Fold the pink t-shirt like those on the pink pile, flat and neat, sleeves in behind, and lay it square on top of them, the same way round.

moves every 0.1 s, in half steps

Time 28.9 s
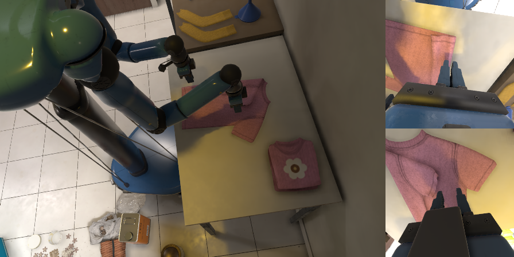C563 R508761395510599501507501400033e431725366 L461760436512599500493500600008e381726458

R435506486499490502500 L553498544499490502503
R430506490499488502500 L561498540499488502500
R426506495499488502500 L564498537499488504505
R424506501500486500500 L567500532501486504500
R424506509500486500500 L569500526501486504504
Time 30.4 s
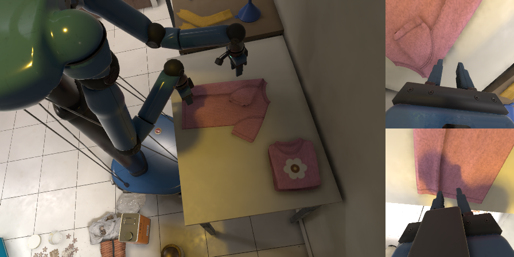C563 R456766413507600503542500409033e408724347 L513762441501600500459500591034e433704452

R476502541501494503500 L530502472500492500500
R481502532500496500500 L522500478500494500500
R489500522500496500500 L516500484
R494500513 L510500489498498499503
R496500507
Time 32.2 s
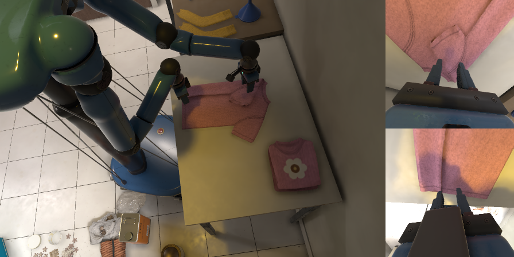C563 R453766414506600502536500407033e407725347 L522762420500600500464500593037e445696442

B500500434
B500500432
B500500433
B500500438
B500500446
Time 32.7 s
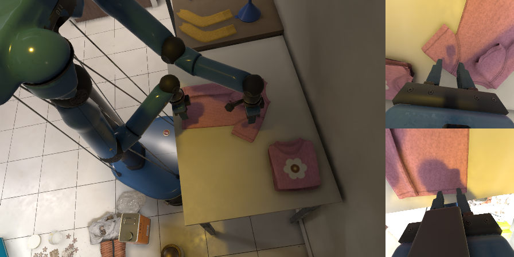C563 R453766393507600501509500400033e391725341 L521762380500600500491500600037e453696423

R500500500 B500500457
B500500470
B500500486
hold
hold
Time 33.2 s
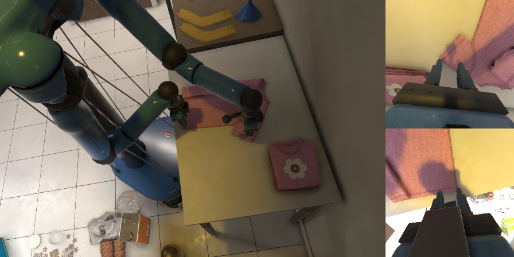C563 R452766387507600500502500400033e385725340 L519762369500600500498500600037e455696416

hold
hold
hold
R500502500 L500502500
R500510500e500510500 L500510500e500510500
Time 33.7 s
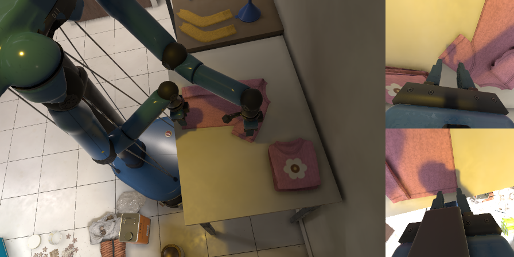C563 R452767387507600500502500400033e386725340 L519762369500600500498500600037e455696416

R500520500e500522500 L500520500e500522500
R500522500e500524500 L500520500e500524500
Re500514500 L500510500e500514500
hold
hold
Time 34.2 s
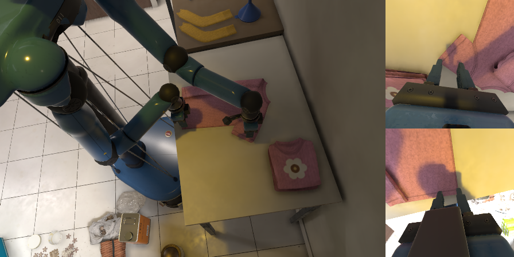C563 R452770387507600500502500400033e386729340 L519766369500600500498500600037e455700416

hold
hold
R500502500 L500504500
R500504498 L500508498
R500508498500500502500 L499512496
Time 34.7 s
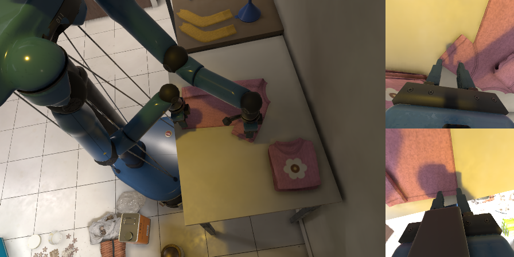C563 R452771387507600500502500400033e385729340 L519767369500600500498500600037e455700416

R500512498501500504500 L499516494
R499512496501500504500 L499520494
R499514496499500504500 L497522496
R500516498499500504500 L499526496
R500516500501500504500 L499526496
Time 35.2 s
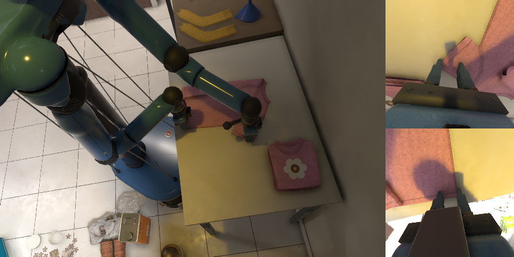C563 R452775386503600500502500400033e386729341 L519774368500600500498500600037e456698414

R500514498501500504500 L500520498
R500510498501500504500 L500516500
R498508500500500502497 L500512500
R498506500498500502508 L500508500
L500506500500502500497
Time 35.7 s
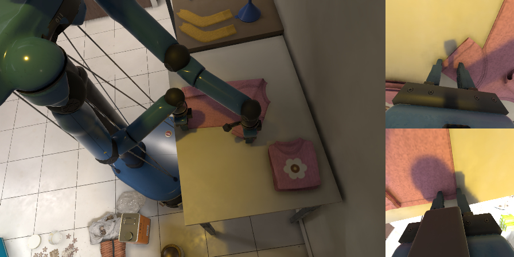C563 R452777386500600500502500400033e387729341 L519777367500600500498500600037e457695413

R500506500500500500500
hold
L500504500500500500496
hold
L498506502500500502503
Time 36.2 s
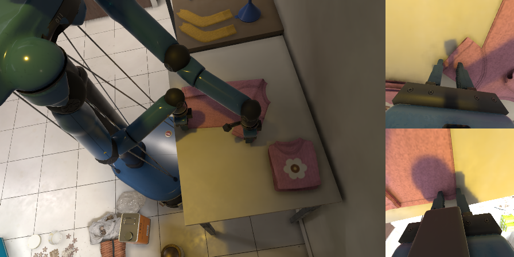C563 R452777386500600501502501400031e386730341 L519777367500600500499500600033e457695413

hold
hold
R498506502498500500495 L499504506500500500494
R499506506498500500490 L499504510500500500490
R499506508498500500490 L499506510
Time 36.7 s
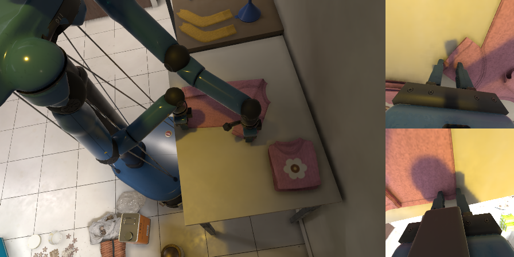C563 R452777387500600500502500400031e387730342 L519777368500600500499500600032e457696414

R499506508500500500490 L499506510500500500490
R501506506500500500490 L497506508500500500493
R501506504498500500490 L499506508500500502490
R499506504498500500496 L499506506502500502495
R498506502500500500497 L499506506502500500497
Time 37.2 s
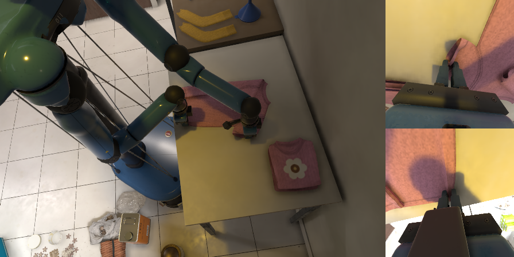C563 R452777389500600500502500400011e388730342 L519777370500600500499500600012e457698415

R501506504 L499506508
R499506506 L499506510
R499506504500500500497 L497506508500500502500
R500506502500500500497
R500506500498500502503
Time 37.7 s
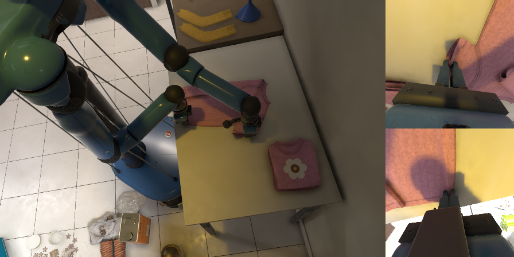C563 R452777389500600500502500400006e388730342 L519777371500600500499500600010e456699416

R500506500498500500497 L498506502500500500497
R500506500500500500497
hold
hold
hold
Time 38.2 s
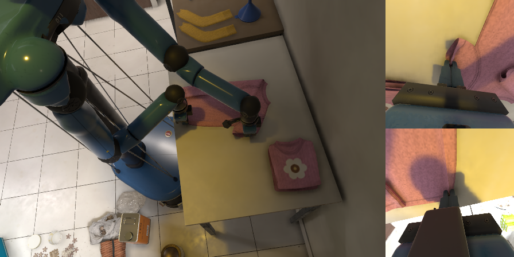C563 R452777390500600500502500400005e388730342 L519777371501600499499501600005e456699416

R500506498500500500504
R500506498500500500495
hold
hold
hold
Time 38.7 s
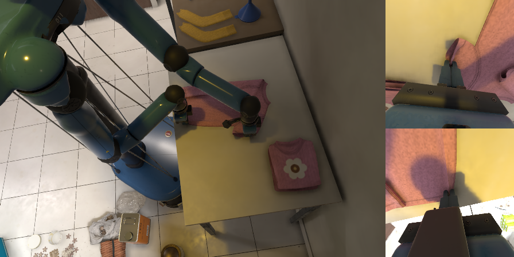C563 R452777390500600501502501400004e388730342 L519777371500600499499501600005e456699416

hold
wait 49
R500500498498502500500 L500494502498500500500
R500496498496502499500 L498482502496500501500
R500492500495500497500 L499474504494500501495
R498490502495498497500 L499470508494500501500
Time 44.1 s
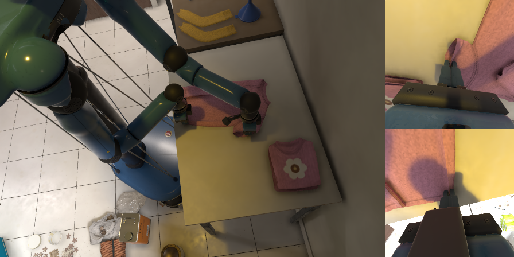C563 R452775389501600498501498400003e388730342 L519773372500600496499504600005e454703418

R499490504496500499500 L499468510492500499500
R501490504496500499500 L500468512490500499500
R501488506495500497500 L500468516490500501500
R499488506495500497500 L499466522490500501500
R499490508493500497500 L500466528490500499500
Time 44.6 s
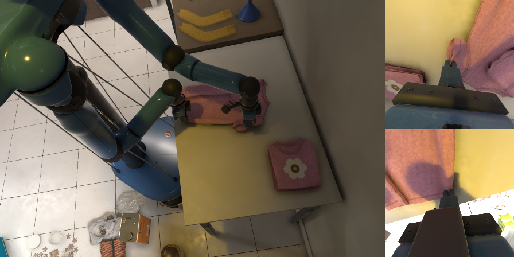C563 R452772391504600494502494400003e390730343 L519763376500599487499513599003e451708425

R499490510493500497500 L499468533490500499500
R500488512493500497500 L500470538490500501500
R498490514493500497500 L500472542488500500500
R498492514493500497500 L499476547488500500500
R498492516493500497500 L500480553488500502500
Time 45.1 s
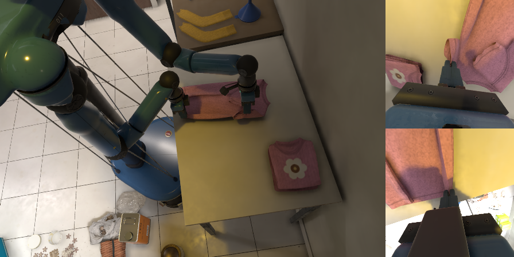C563 R451770395507599488501488401003e393730345 L519755388501597476499524597003e447714433

R500494516493500497500 L500484555488500500500
R500496516493500497500 L500490557486500500500
R499498518493500497500 L500496557486500500500
R499500518493500495500 L500500557488500500500
R500502516493498495500 L498508555488500500500
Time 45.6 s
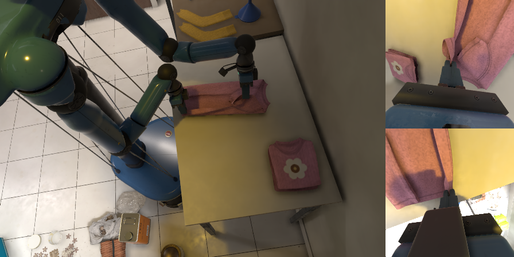C563 R451769400511598481501481402003e397730349 L519754404501593464499536593003e444718444

R500502516495498497500 L500512553488500500500
R498504514494500499500 L499516549488500500500
R500504512494500499500 L499520545488500500500
R500506512494500501500 L500524538488500502500
R499508510494500501500 L501526534488500500500
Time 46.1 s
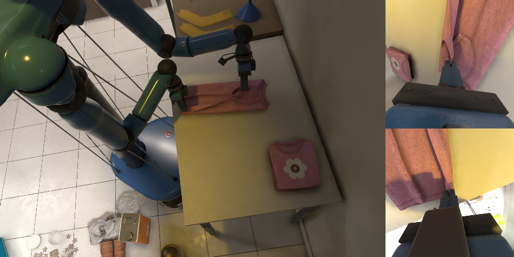C563 R451770403512596477501476403003e399730353 L518759416500589454499546589003e440721451

R499508508494500499500 L500526528490500499500
R499508506496500499500 L499528522490500499500
R499508506496500501500 L499526518492500499500
R501506504496500501500 L498526514492500499500
R500506502496500501500 L501524510492500499500
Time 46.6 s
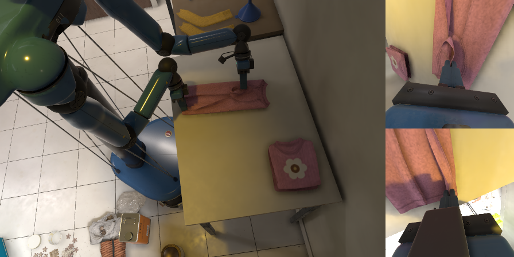C563 R451773405512595472501472404003e401730355 L518767422501584445499555584003e438722455

R500506502496500501500 L501524506492500501500
R500506502496500499500 L501522504494500501500
R498506500496500499500 L500518502494500499500
hold
R500500500 L498502500
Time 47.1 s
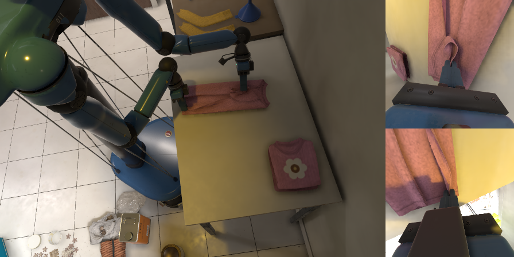C563 R451774405513594469501469405003e401730356 L518771423501581441499559581003e438722456

hold
hold
R500502500502500502510 L500500502504500501510
R498502502506500501500 L501500504510500501500
R499500506510500502500 L499500506520500499500
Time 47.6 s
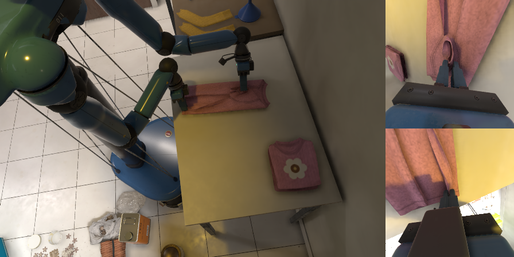C563 R451774406512595472501471404003e401730356 L518771423501583445499555583012e438722456

R497500508513502504500 L497502508526500500500
R498502510515502504500 L498502514531500502500
R496502515515502504500 L499504518530500500500
R497502519515500506500 L499504522530500500500
R497502521515500508500 L498504525531500502500
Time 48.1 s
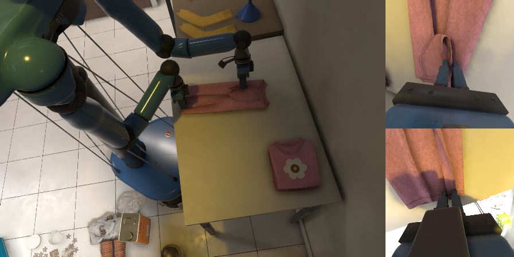C563 R450775410507599486501486401013e400730354 L518773429500596473499527596013e438722452

R497502521515502508500 L500502526530500500500
R497502521515500508500 L500504524530500500500
R498500516515500506500 L499502520530500500500
R500500514515500504500 L500502516526500500500
R499508508508500503500 L499510510516500502500
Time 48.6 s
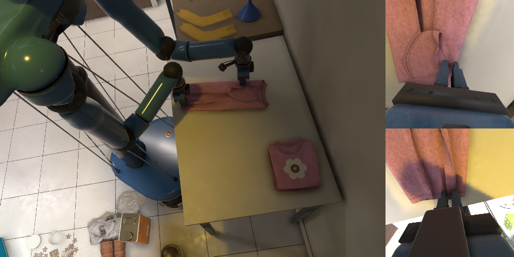C563 R450775414501600499501499400013e400730353 L518773434500600497499503600013e439721449

R499514504502500502500 L499520504506500501500
R500512502500500502497 L498516502
R500508500500500502509 L500504502
R500498500 L500488502
R500486500500500500500 L500472500500500500500
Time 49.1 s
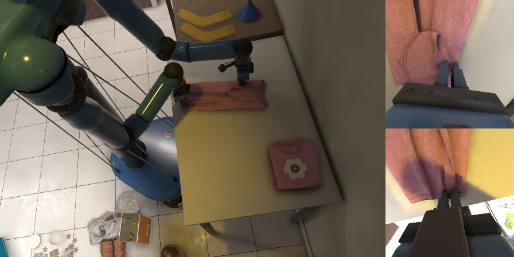C563 R450775415500600500501500400011e400730353 L518774435500600500499500600013e439721449

R500466500499500494500 L500458500499500494500
R498450500500500488500 L500448500500500488500
R498446500500500486500 L498444500500500486500
R498452500500500488500 L498448498500500488500
R500472500 L500470500
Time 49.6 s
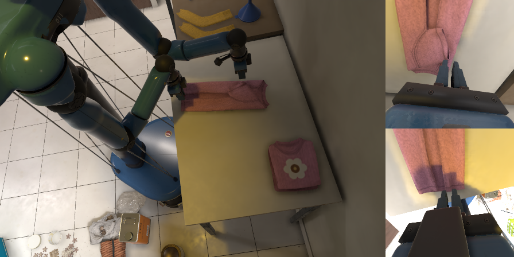C563 R450763415510600501501500400013e400730353 L517760435510599500499500600013e436723449

R500492500500500498500
R502500500 L502500500500500500500
hold
hold
R502498500 L500498500
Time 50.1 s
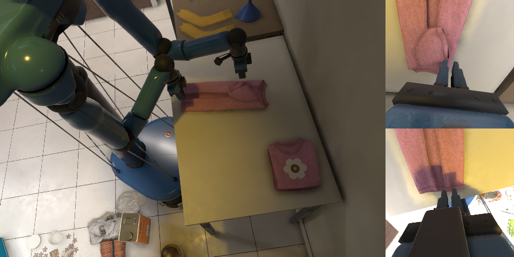C563 R450763415510599500501500400013e400730353 L518760435510599500499500600013e436723449

R508498497500496500500 L502498500500504500500
R519500493500490500500 L504500501500510500500
R530498487500486500504 L507502503500516500503
R546496483498478502500 L510500502500524502500
R558496479498472502506 L512500502500530502506
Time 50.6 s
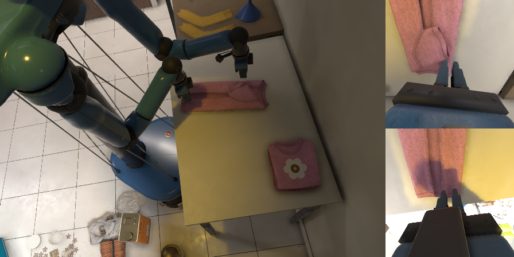C563 R459762412509600501516500401019e402730355 L519760435509600499515500599019e437722449

R564498478500470502500 L514500502500532502500
R566498478500468502500 L514500502500534502500
R566496478498468502500 L514500502500534502500
R564496480498468502504 L514498502500534502504
R564498484500468500500 L514498500502534502500
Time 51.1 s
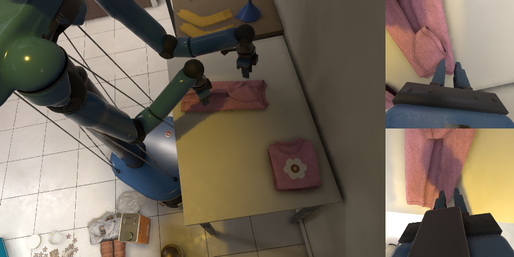C563 R477761406506600503545500411023e411728359 L524760436506600497546500589023e442720449

R565498486500468500500 L512500500502534502500
R563498487498468502500 L514500500500534502500
R563498487498468502505 L512500500501534504505
R561498491500468500500 L512500500500534502500
R562498493500468500500 L514500498500536502500
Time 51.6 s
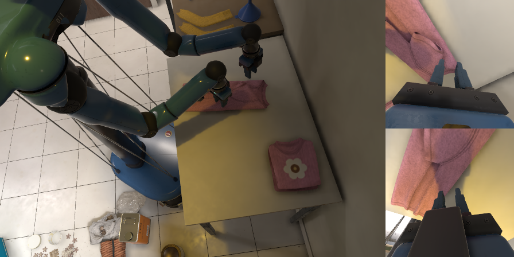C563 R495761403503600504570501429028e424725363 L527760436503600496573501569028e447717449

R562498493498468502500 L512500498500536502500
R560498495498468502504 L512500498500534502504
R560498497500468502500 L512502498500534502500
R561498499500466502503 L514500496500534502500
R561498499500468500500 L512500496502534502500
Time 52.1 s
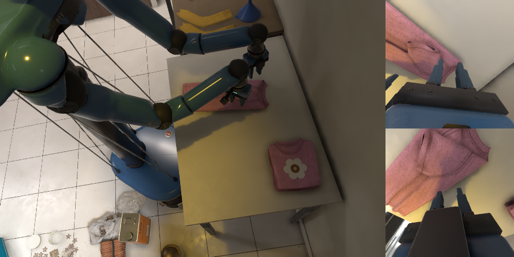C563 R512761402499600504589503455035e439717367 L531761435499600496592503540032e453713448

R559498501500468500500 L512500496502534502505
R557500504498468502500 L512500496500534502500
R557500506498468502504 L511500494500534502500
R555500506500470500500 L511502494500534502500
R552500507500472500500 L509502495500530502503
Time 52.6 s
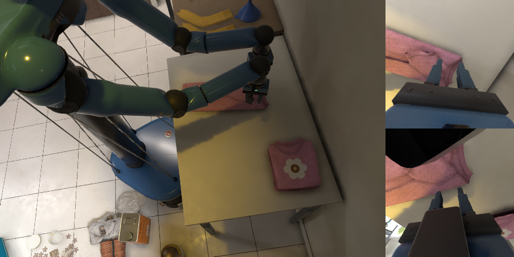C563 R528761403496600503599505484039e455705372 L534761434496600498600505508040e458709447

R541498506500476500500 L507500495500524502500
R529498506500482500500 L506500497500518502500
R517500504500490500500 L504498497500512500500
R508498503500496500500
hold
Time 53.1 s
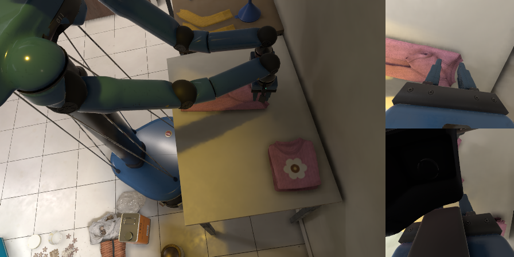C563 R534761404495600502600505496039e463695374 L536761433495600498600505496040e460707446

L498500500500500500500
hold
hold
R500502500 L500500500
R500510500e500510500 L500510500e500510500
R500524500e500526500 L500524500e500526500
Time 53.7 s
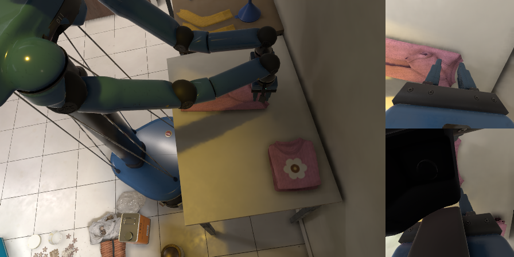C563 R534762404495600502600505496039e463695374 L535762433495600498600505496040e460708446

R498534500e500538500 L500534500e500536500
R500532500e500534500 L500530500e500534500
R500520500e500522500 L500518500e500522500
hold
hold
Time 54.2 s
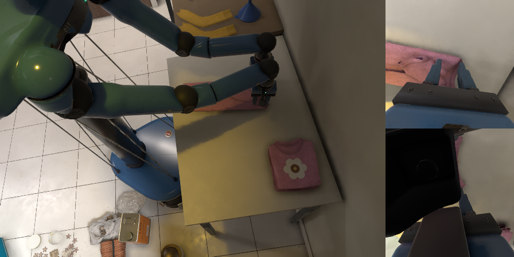C563 R534769404495600502600505496039e463703374 L536769433494600498600505496040e460715446

hold
hold
hold
R502502500 L502504500
R502506498 L502506500
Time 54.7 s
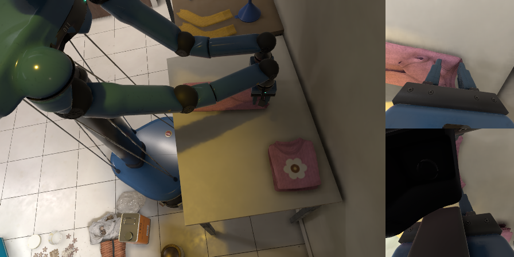C563 R534769404495600502600505496039e463702374 L536769433494600498600505496040e460715446

R502510498 L504510499
R504514497 L504516499
R506518497 L504520499
R506522499 L504522499
R504520499 L502522500
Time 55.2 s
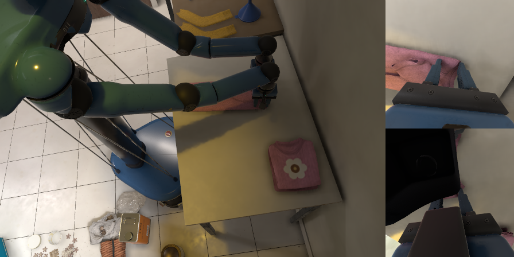C563 R535773404495600502600505496039e465699375 L537773433494600498600506496040e461714446

R500518500 L502518500
R500512500 L502512500
R500508500 L500508500
hold
R500506500
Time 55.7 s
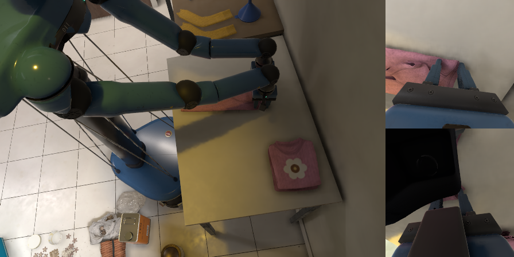C563 R536776404495600502600505496039e467697375 L537776433495600498600505496040e462713446

L500506500
hold
R498506500500500500495 L498506500500500500493
R496506501 L496506499
R492506499500500500490 L492506499500500502490
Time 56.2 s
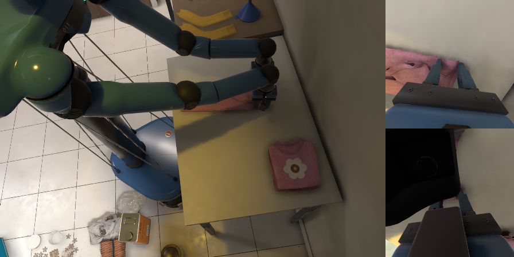C563 R536776404495600502600505496039e466698375 L537776433495600498600505496040e461714446

R490506499 L490506501
R492506501500500500490 L490506501500500500490
R492506501 L492506501500500500493
R492506499500500502493 L492506501500500502490
R492506499 L492506501
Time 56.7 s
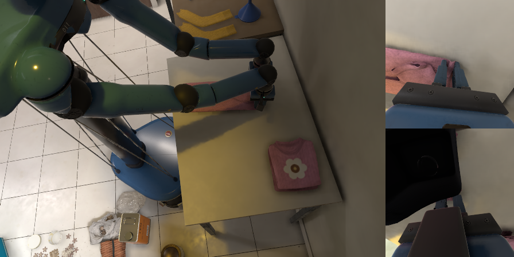C563 R534776404495600502600505496019e464701374 L535776433495600498600505496018e459715446

R494506499500500500495 L494506501500500500496
R492506501 L492506501
R492506499500500500495 L492506501500500500495
R492506499 L492506501
R492508499 L492506501
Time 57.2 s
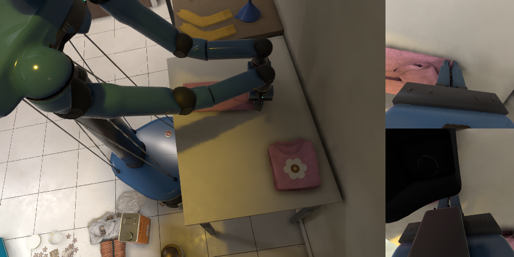C563 R532776404496600502600504496009e462704374 L534776433495600498600505496009e458717446

hold
hold
hold
R496508499500500502497 L496506501500500502497
hold
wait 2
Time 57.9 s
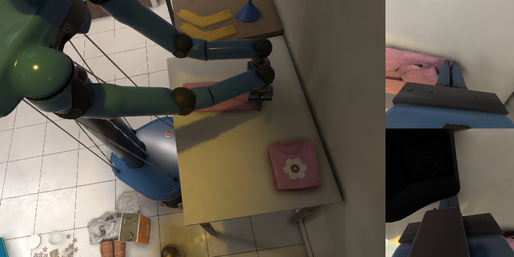C563 R532776404496600503600505496004e461705374 L533776433495600498600505496005e457717446

R496508499498500502503
hold
R498508498500500500495
hold
hold
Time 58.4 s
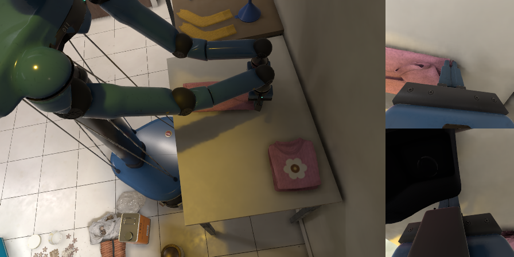C563 R532776404496600502600504496006e461705374 L533776433495600498600505496005e457717446

hold
hold
hold
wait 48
R498504498 L498504500
R496500499 L496500501500500500500
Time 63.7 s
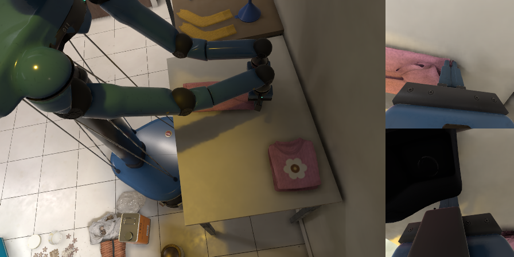C563 R532776404496600502600504496003e461705374 L533776433495600498600505496005e457717446

R492494499499500496500 L492492501501500496500
R486484500499500492500 L486484502501500492500
R476472500500500488500 L476472502498500488500
R468462501500500486500 L470462502498500484500
R462458502499500482500 L464456503497500482500
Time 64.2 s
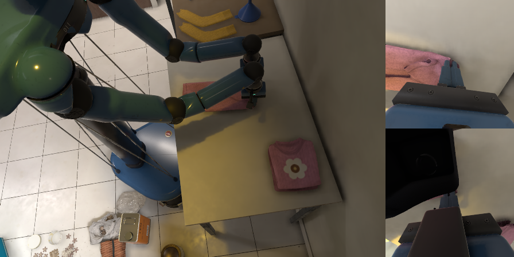C563 R526769404506600503600494496003e451716371 L527769433506600497600494496005e448724448

R460454502499500480500 L460454504499500480500
R460454500499500480500 L460456502499500478500
R460456502499498480500 L462456502497500478500
R462458502499498478500 L462458502497500480500
R462460502501500478500 L460460502499500480500
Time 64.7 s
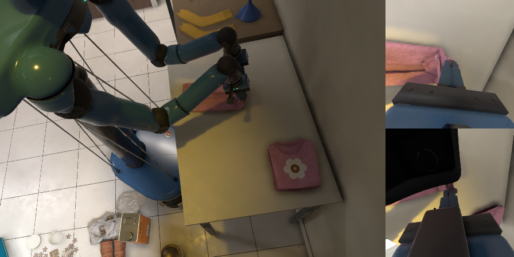C563 R516758405525597503597475497003e435727368 L517758433525597495597475496005e431732450

R460462502501500478500 L460462502499500478500
R460464502499500478500 L462464502497502478500
R462466502499500480500 L462466502497502480500
R462468502501500480500 L462468504499500480500
R462470502500500486500 L462470504498500486500
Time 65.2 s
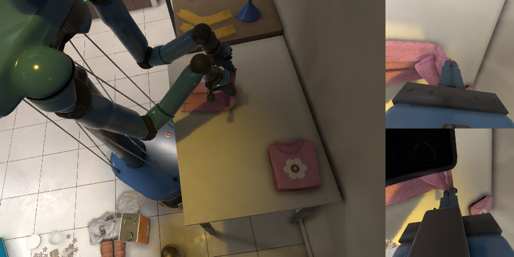C563 R504747405546589503589455496003e420733364 L505747434545589493589455496004e414737453

R462474502501500494500 L462474502499500494500
R466480501 L466480501500500498500
R472484502500498500500 L472484500
R478490501 L478490501
R484494500 L484494502
